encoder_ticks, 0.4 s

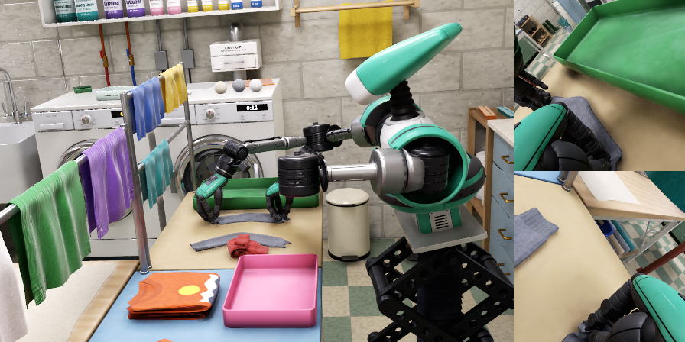R joints 79 46 -68 91 66 -60 16, 620 -151 17, 0 1 -100, 88 47 0, 0, tips 15 40 125, 26 48 125, 4 51 126, -12 47 122, -27 49 109. L joints 103 9 -99 111 51 -72 82, 403 -149 16, 1 -1 -100, -87 49 -1, 0, tips 13 -40 125, 17 -50 125, 4 -49 126, -12 -47 122, -28 -49 109. Torso joints 200. Base. Camera 369 1550 675, 6 -96 -29, -100 -4 -8
2945,2569,1273,3086,2800,1361,2229,0,15,40,125,26,48,125,4,51,126,-12,47,122,-27,49,109,3219,2153,918,3311,2632,1231,2977,0,13,-40,125,17,-50,125,4,-49,126,-12,-47,122,-28,-49,109,200,0,0,2048

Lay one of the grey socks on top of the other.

2964,2581,1289,3108,2816,1329,2233,0,18,65,114,20,36,120,5,45,123,-12,47,122,-27,49,109,3236,2150,950,3293,2671,1219,2945,0,18,-66,115,19,-37,120,5,-43,123,-12,-47,122,-28,-50,109,200,0,0,2048
